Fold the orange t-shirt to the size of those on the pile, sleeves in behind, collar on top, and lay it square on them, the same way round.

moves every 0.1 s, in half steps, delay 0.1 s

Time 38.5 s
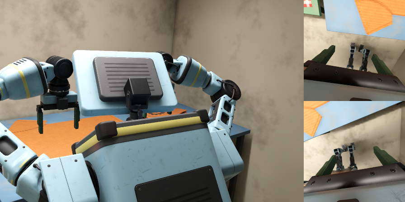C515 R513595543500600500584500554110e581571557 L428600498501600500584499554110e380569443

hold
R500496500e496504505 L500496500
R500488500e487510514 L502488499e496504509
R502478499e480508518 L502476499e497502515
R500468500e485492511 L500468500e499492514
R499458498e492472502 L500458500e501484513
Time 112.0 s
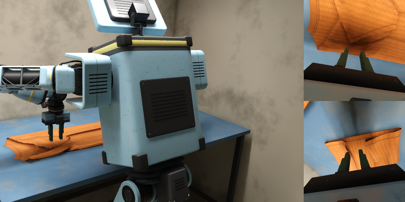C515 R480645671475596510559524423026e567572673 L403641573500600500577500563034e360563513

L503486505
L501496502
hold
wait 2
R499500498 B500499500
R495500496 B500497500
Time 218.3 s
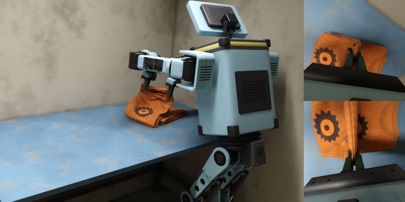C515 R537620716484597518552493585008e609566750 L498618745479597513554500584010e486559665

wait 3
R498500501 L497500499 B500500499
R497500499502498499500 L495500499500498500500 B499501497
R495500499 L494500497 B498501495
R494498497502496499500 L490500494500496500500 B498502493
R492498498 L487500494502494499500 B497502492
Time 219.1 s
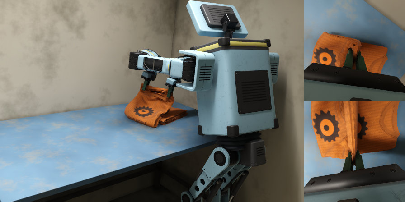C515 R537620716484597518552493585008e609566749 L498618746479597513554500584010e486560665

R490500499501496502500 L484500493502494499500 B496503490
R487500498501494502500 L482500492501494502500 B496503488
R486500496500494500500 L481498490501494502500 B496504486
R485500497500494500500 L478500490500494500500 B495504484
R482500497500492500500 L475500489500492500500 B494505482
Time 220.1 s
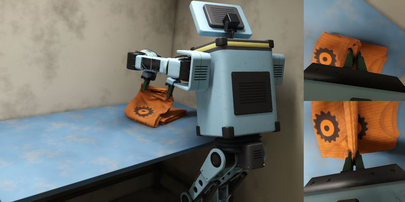C515 R537620717484597518551493586008e616566737 L498618746479597513553500584010e483560666

R476498495502490499500 L468500484501490502500e486492483 B492506477
R475500496503490501500 L467500482500490500500 B492506476
R476500495501490502500 L467498482502490499500 B492507475
R477500497500490500500 L465500483500488500500 B492507475
R475500496500490500500 L465502483500488500500 B492506476
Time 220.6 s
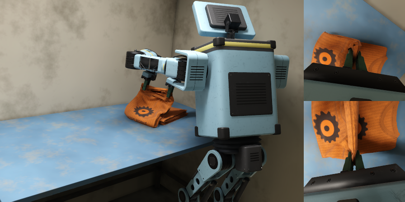C515 R538620716484597518552493585008e619566730 L498618746479597514554500584010e481559667

R475500496500490500500 L465500483500490500500 B492506476
R477498497500490500500 L468500484500490500500 B493506476
R478498494502490499500 L468498484500490500500 B493507477
R476500495502490499500 L466500485500490500500 B493506477
R476500495500492500500 L468500484503490501500 B492506478
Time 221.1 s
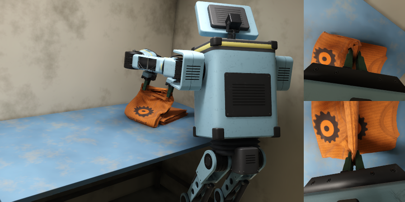C515 R538620717484597518552493585008e621565721 L499618746479597513554500584010e479560669

R480500498501492502500 L470500485503490501500 B493506479
R482500497503492501500 L473498486500492500500 B493505480
R482500497502492499500 L474500487500492500500e489492485 B494505481
R483500498500492500500 L475500489500492500500 B494505483
R485500497500494500500 L478498490500492500500 B495504484
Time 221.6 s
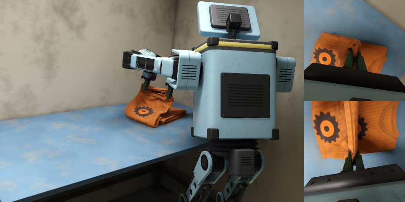C515 R538620717484597518552492585008e623565712 L498618746479597513554500584010e477559670

R486502496500494500500 L480504489500494500500 B495503486
R487498498 L483500494502494499500 B496503487
R490498499502496499500 L485498495 B497503489
R492500498502496499500 L487500494500496500500 B497503491
R493500500 L488500495 B497502493
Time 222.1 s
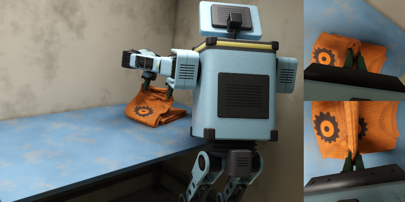C515 R538620717484597519552492585008e623565706 L499618746480597514554500584010e475559670

R496500500500498500500 L494500497501496502500 B498501495
L497498499 B499501497
R500500500 L500500500
hold
hold
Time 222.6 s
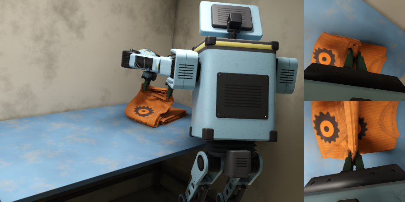C515 R538620717484597518552493585008e623565705 L499618746479597513554500584010e475559671

hold
hold
R500500500 L500500500
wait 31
R503500505500500500500 L503500505
R507500512 L506500510
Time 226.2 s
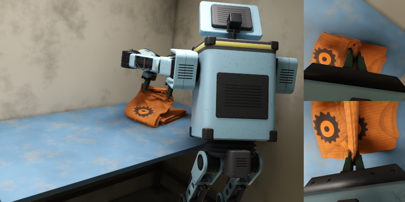C515 R538620717484597518553493585008e623565705 L499618747479597514554500584010e475559671

R510500517498500501500 L510500513
R513498518 L509500516
R514498520497500499500 L510500517503500501500
R513498523496500500500 L513498518
R514498524 L513498518501498502500
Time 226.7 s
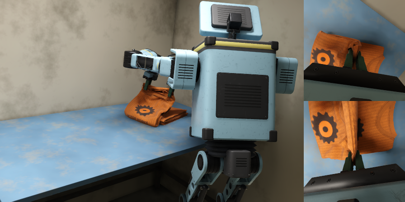C515 R540620721484597516553495585008e625565706 L501618750478597514554500584010e478560674

R514500524498502501500 L514500520501498502500
R515500526498502501500 L512500521
R514500524497500502500 L514500520503500501500
R514498520 L513500518
R513498518497500499500 L512500516
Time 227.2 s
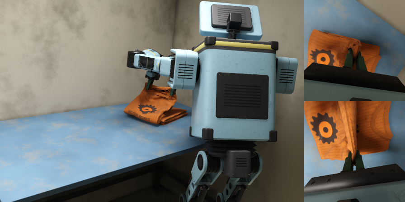C515 R544619728482598513553499584008e629565708 L505618755477596515554500584010e482560678

R510498517 L508500514
R508500514 L506500510
R504500507500500500500 L503500505501498502500
hold
hold
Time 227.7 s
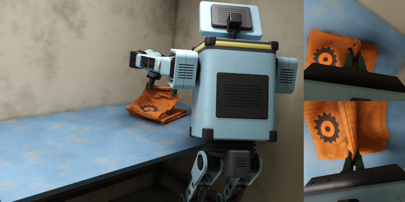C515 R546619731483598511554500584008e631565708 L506618758477596515554500584010e486560681

R500500500500500500500
hold
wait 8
R504502502500498500500 L502502503
R507506508 L505506504500496500500
R510510513500496500500 L506510503
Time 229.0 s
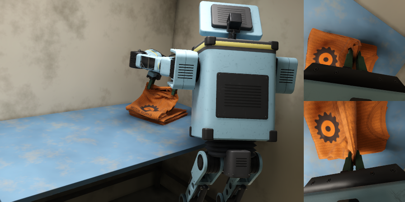C515 R547620731482598511553500585008e631566709 L506619758477596515553500584010e486560681

R512510514500494500500 L505512504501494502500
R512512514502494499500 L506514506503494501500
R512516514502494499500 L508516507503494501500
R512520516 L509518508501494502500
R512522516501496502500 L509522508501494502500
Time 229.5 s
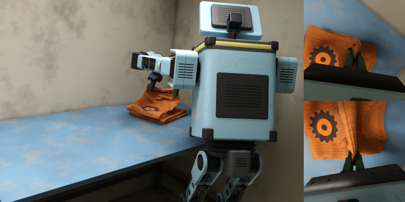C515 R550624736482598510549500587008e634568709 L509623760475596514549500587010e489563683

R512526514500496500500 L510526510
R512528514 L509528511
R508528514 L509528511500498500500e518508511
R508530514 L506530510e517508509
R508530509501498502500 L508530509
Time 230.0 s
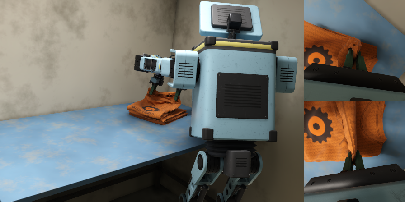C515 R553631739482598510548500588008e635571709 L511630762474596514548500588010e493565685

R508528509 L506528510
R505524509 L505524509502498499500
R504520507 L504520507
R501512502 L502512503
L501504502
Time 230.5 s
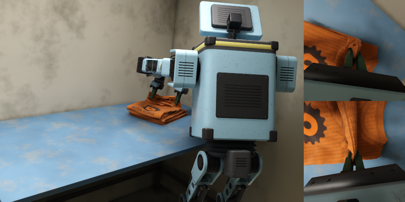C515 R554637741481598509547501588008e636575709 L512636765475596514547500588010e497569687

hold
hold
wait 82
R496486493498500501500 L495488491495500503500
R489470485493500504500 L488474484492500507500
R486458480491500505500 L484464477491500508500
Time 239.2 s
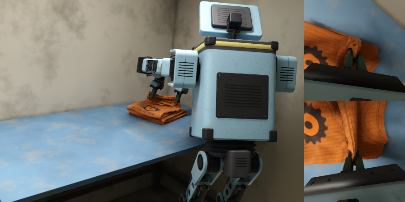C515 R553636740480598509548502588008e636575709 L511635764473596512548502588010e497569687

R485456474488500507500 L482464473486500508500
R483452471486500508500 L480458470484500509500
R482448469487500510500 L479454468484500512500
R479442464485502511500 L476450466484500512500e491466496
R476440458482502513500 L475446461482500513500
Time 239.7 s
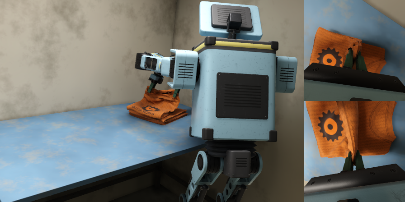C515 R548621732472596497548517586008e636570710 L506622755464593499548519586010e493561686

R472438456480502514500 L473442458482502513500
R471438454479502512500 L475444457480502514500
R469436451480502514500 L471440454479502512500
R470434448480504514500 L471440454480502514500e487458489
R470434448480504514500 L470438455480502514500e490444487
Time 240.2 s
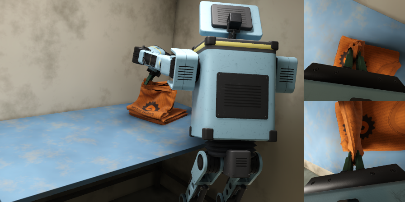C515 R541606720462591482547536581008e635567710 L499608744455588486547536580010e490554684

R469434446480502514500 L470438455480502514500e494436485
R467436447482502513500 L469440454482502513500e492436482
R468442449482502513500 L470446453482502513500e492440479
R468446449482502513500 L470450453484502512500e494442478
R470448448484502512500 L471452454485502511500e497444479
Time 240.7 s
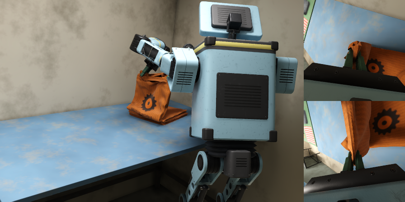C515 R532590706451582469544554572008e632565709 L491592732445579474544554571010e487539679

R471458450484502512500 L471462454485502511500e491460477
R470462453485502511500 L472466456485500511500e487474477
R471466454487502510500 L472470459486500508500e485478478
R476470458489502509500e493502495 L474474462488500507500e491472477
R478474462489502509500e486510492 L478476466491502508500e494470478
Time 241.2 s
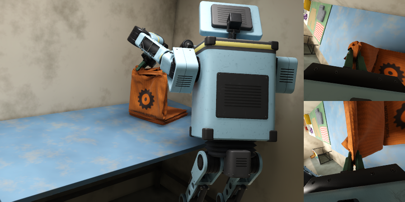C515 R524579693443572461540566563008e628565707 L484583720439571465540566563009e484528673

R482482469491500508500 L483482471492502507500e497476483
R489488481 L488488484e497484488
R496496493498500501500
hold
L501502502498500501500
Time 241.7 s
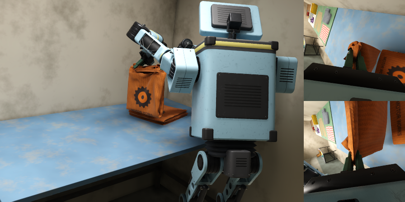C515 R521576688440568458538570560008e625566706 L481580715436567463538570560009e483523669

hold
hold
hold
hold
hold
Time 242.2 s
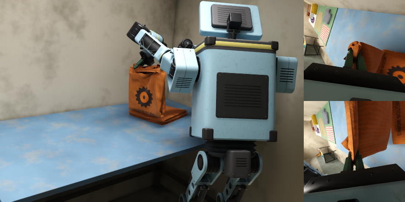C515 R521576688440568458538570560008e625566706 L481580715436567462538570560009e483523669

hold
hold
hold
hold
hold
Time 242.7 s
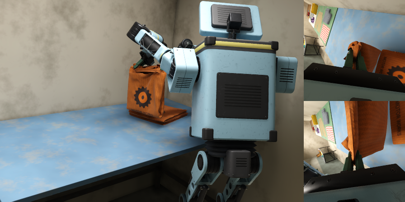C515 R521576688440568458538570560008e625566706 L481580715436567462538570560009e483523669

hold
hold
hold
hold
hold
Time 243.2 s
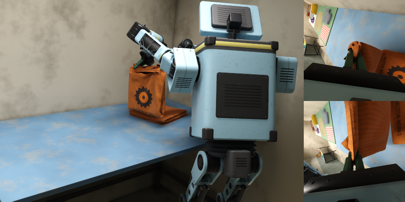C515 R521576688440568458538570560008e625566706 L481580715436567462538570560009e483523669

hold
hold
hold
hold
hold
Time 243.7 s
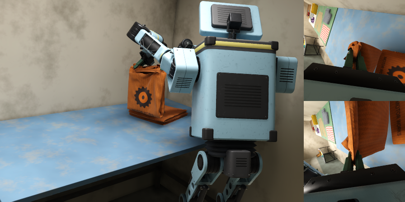C515 R521576688440568458538570560008e625566706 L481580715436567462538570560009e483523669

hold
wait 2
R500508500 L502502503
R501518502 L504506507502500499500
R503522505 L506510510
R504522507502500499500 L510508513503500498500
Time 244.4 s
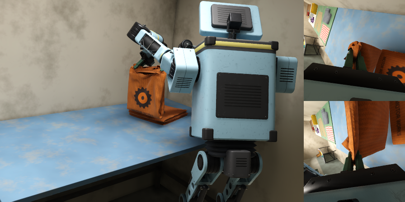C515 R521578688440568458538570560008e625567706 L481580716436567462538570560009e484523670

R510518513503500498500 L512506516503502498500
R514514520503500498500 L511506519503502498500
R517510525503500498500 L510504517
R516506523503500498500 L511502515502500499500
R509502516 L508500509
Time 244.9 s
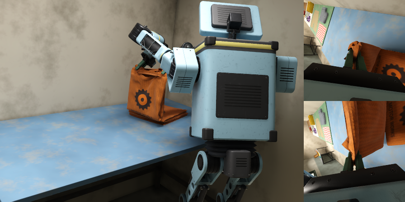C515 R524582692442570460539568562008e628569707 L484582720437569465540568562009e486525672

hold
hold
hold
hold
hold
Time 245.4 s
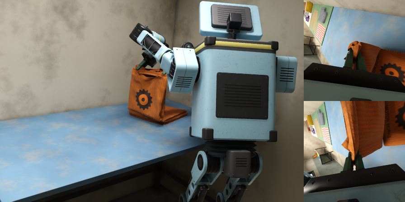C515 R525583694442571460540567563008e629568707 L485582721438570465540567563009e487525673

hold
hold
hold
hold
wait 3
R510506510503500498500 L509506511503500498500
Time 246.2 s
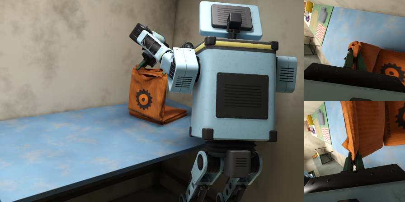C515 R525583694442571460540567563008e629568707 L485582721438570465540567563009e487525673

R523512524507500496500 L520512523507500496500
R529516534509500495500 L528516532509502495500
R531520538509500495500 L531518538510502494500
R532524539509500492500 L533522541510500494500
R532528544511500491500 L532530544512500493500
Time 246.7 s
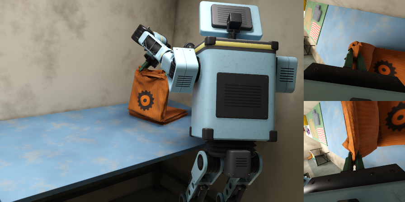C515 R530586700445575465542562567008e633568709 L490585727440574470543562566009e490527677

R533534548512500493500 L533534548512500493500e529516527
R532538551512500493500 L534538550512500493500e532518528
R533544553512500493500 L536542553514500492500e532522528
R534548554514500492500 L534546554516502491500
R534552554515500489500 L532552555516502491500
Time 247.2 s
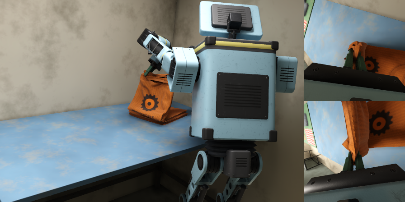C515 R539595713450582473546551573008e639569711 L499595740445581477546551573009e498532685

R532550555516500491500 L532552555516500491500
R531554554516500491500 L531556554515500489500
R531558554517500490500 L530556552517500490500
R530558552518500487500 L529556550519502489500
R528558548518500487500 L530556547519502489500
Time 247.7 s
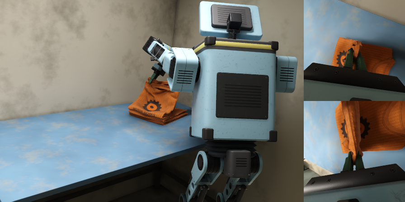C515 R548610728458589485549537579008e643571712 L508609755453587489549537579009e506542692

R524556546517500490500 L526556545519500489500
R522556543517500490500 L525556543519500489500e518528508
R522554538519500489500 L522554538518500487500
R520552535521500488500 L520550535520500486500
R517548529519500489500 L516548528519500489500
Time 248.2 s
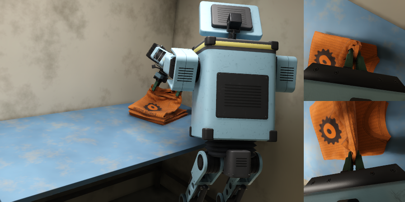C515 R555626741468595501552517584008e644574711 L515626767463593505552517584009e512554695

R511544524517500490500 L511542524517500490500
R509538520516500491500 L509536520516500491500
R506530515512500493500 L506530515513500490500
R504518507507500496500 L505518509
R501506502503500498500 L502506503503502498500
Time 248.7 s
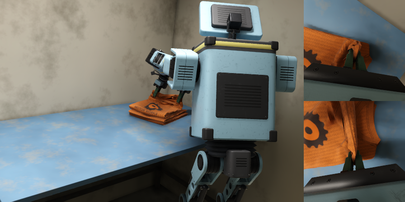C515 R558637746476596513552501585008e642576711 L518636773471594517552501585009e510559694

hold
R500500500502500499500
hold
hold
hold
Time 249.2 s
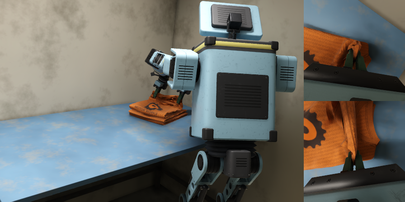C515 R558637746476596514552500585008e642576710 L518636773471594518553500585009e510559694

R495482491495500503500 L494484490497498502500
R489466481490500506500 L486470480490498506500
R485456474486500508500 L481458474487498510500
R480452470484498509500 L480456470484500512500
R478446466483498510500 L477450465482500513500e495464496
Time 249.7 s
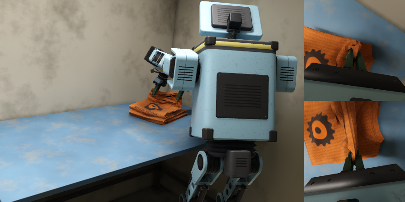C515 R555629741471595505552512585008e643574711 L514628768465593509552511585009e508554694

R476442463481500511500 L475446461481498511500e495458496
R473438458479500512500 L472440459481498511500e489460493
R471436454479500512500 L469438454479500512500
R469430451480500514500 L467434452478500515500
R467430447478500515500 L467434447477500516500
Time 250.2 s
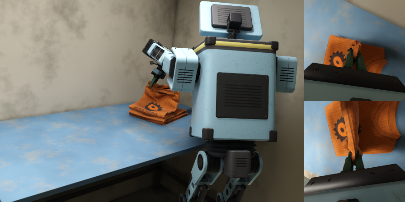C515 R548612730460591488550532581008e641570711 L507612756455589493550532581009e504543691

R466428446477500513500 L466432446476500514500
R465426444477500513500 L463430445477500513500
R463428440478500515500 L462432443480500514500e482456480
R465432439478502515500 L461432441480500514500
R464434438477502513500 L463436440478500515500
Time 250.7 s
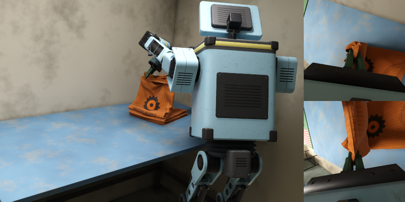C515 R539595716450583473545551573008e638568711 L498596742445581478546551573008e500534686

R462438439479500512500 L462442439480500514500
R459446438482500513500 L460450440481500511500
R461450437482500513500 L459454441481500511500
R462464439483500510500e487504494 L461466441484500512500e476478470
R464478442484500509500e474512487 L462478443485500511500e476478470
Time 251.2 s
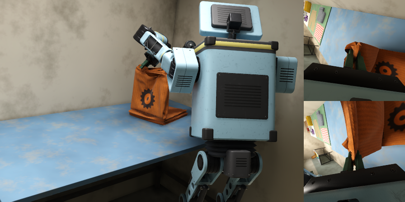C515 R527579698441570459539569561008e631567709 L487581724436568464539568561008e491525676

R466488446486500508500 L466490446488500507500e477482472
R466488450489500509500 L467492452490500506500e479482471
R472500456490500506500 L472500456491500505500e484490479
R476500463493500504500 L477498465493500504500e484492479
R487518477 L486518480495500503500e492502493
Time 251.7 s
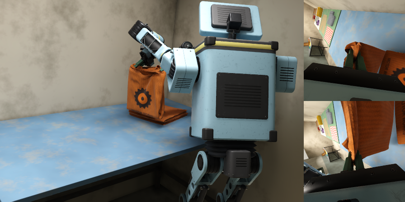C515 R520578686438563453535576555008e626570706 L480579713433562459536575556008e486521670

R497532495499500503500 L495534496
R508542514501500502500 L507542512502500499500
R515538526503500498500 L516536523505500497500
R525530539509500495500 L525530536509500495500
R535530552514498492500 L534530550512500493500
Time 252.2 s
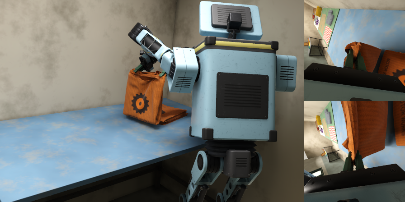C515 R521586687438564454536575556008e627574705 L481588714434563460536574556008e485524671

R540532560515498489500 L539532559516498491500
R539536563516498488500 L540536560516498488500
R539540563517498490500 L538540561518500487500e529520530
R541546562519498489500 L538544561521500488500e532520532
R541552562521500488500 L540550560521500488500
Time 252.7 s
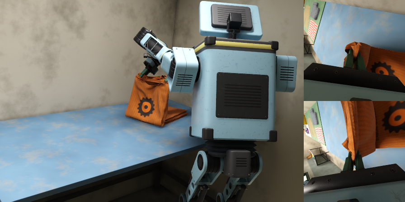C515 R531596704445576464541562567007e633573708 L491598730441574469542561567008e493530680

R541556562523500487500 L541554559523500487500
R538558561523500487500 L539558559524500486500
R537562560522500485500 L537560560524500486500e512548521
R535564556523498484500 L535564556523500484500e507552517
R532564555526498485500 L534564554525500483500
